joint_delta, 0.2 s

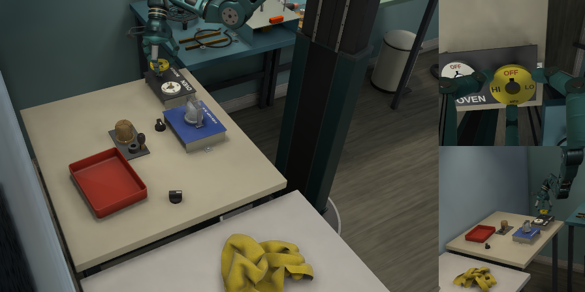R joints 70 32 69 40 -110 82, 293 -404 98, 0 -1 -100, -78 -62 1, 58, tips 0 -36 152, 33 19 152, -33 19 152. Torso joints 800. Base. Camera 1097 646 896, -54 -51 -67, -71 71 4

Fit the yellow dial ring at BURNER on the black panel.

R500500472494522481485t500507499i491494497m510494498
